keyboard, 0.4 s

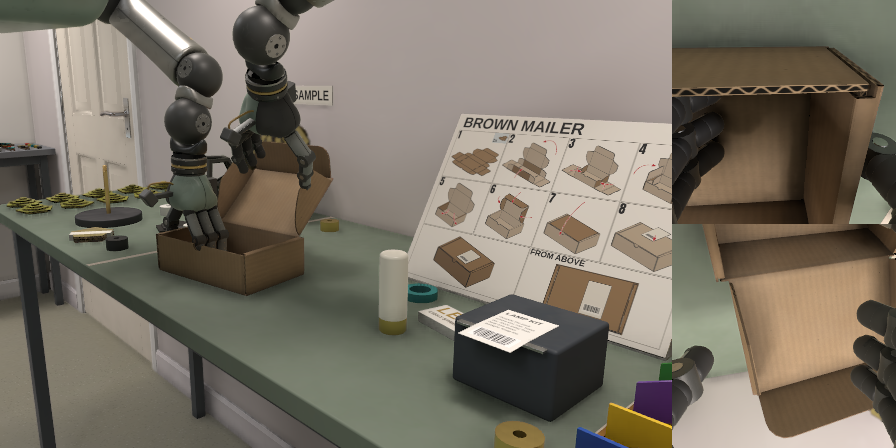R -96 139 972, 2 85 53, -84 -28 47, 89, tips 0 -55 144, 23 52 146, 0 52 147, -23 52 146. L -258 298 1025, -5 100 5, -74 -7 67, 76, tips 0 47 145, 23 -46 147, 0 -46 147, -23 -47 146. Base. Camera 322, 0 23 97, 100 0 0

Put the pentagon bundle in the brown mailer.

R> d17 r2 s18 k7 e1 j2 x1 L> x3 ring 0 1 1
